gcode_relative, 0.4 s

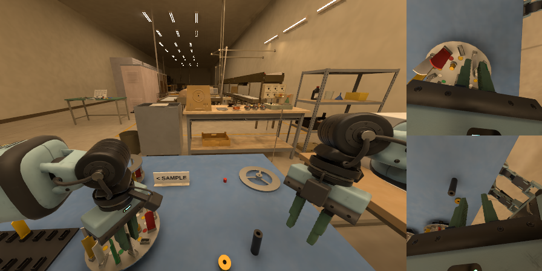R 413 -217 155, -12 24 -96, -87 -49 -1, 28. L 449 161 94, -1 0 -100, -88 47 0, 15. Base. Camera 228 -4 434, 94 -4 -35, -5 -100 0

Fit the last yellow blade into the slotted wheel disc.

T2 G91 G1 X0.0 Y-0.2 Z7.4 A0.0 B0.0 C0.0 S20.2
